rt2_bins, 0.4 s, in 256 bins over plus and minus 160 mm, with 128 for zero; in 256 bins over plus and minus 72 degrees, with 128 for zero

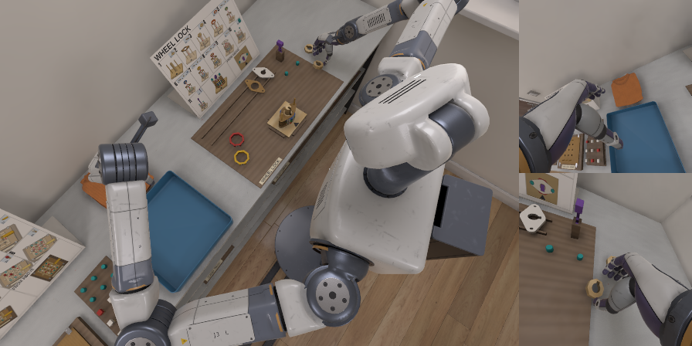R 297 -669 889, 5 19 -98, 80 -59 -7, 53, tips 15 13 124, 21 81 126, 4 81 126, -13 82 122, -28 83 109. L 586 144 1243, 0 0 -100, -100 0 0, 96, tips 15 12 123, 21 -106 124, 4 -106 125, -13 -107 122, -28 -104 102. Base. Camera 185 232 1880, 15 -30 -94, -93 -37 -3

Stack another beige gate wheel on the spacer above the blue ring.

0 129 131 122 128 128 128 116 128 128 128 128 128 128 128 128 128 128 128 128 128 128 128 128 128 128 128 128 128 0 128 128 128 128 128 128 128 128 128 128 128 128 128 128 128 128 128 128
